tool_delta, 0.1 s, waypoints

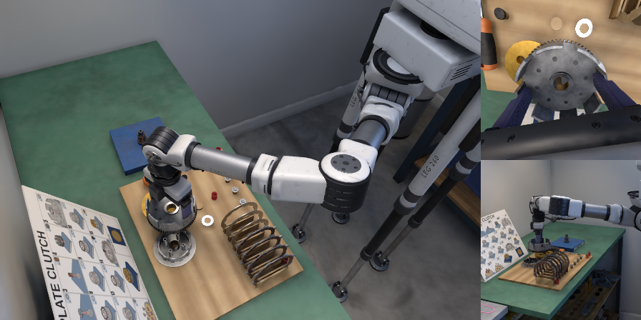R -119 812 496, 0 100 0, 78 0 -63, 95. Base. Camera 933, 5 78 62, 100 -7 0

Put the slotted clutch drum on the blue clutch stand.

R515470496500499499514 B500500500
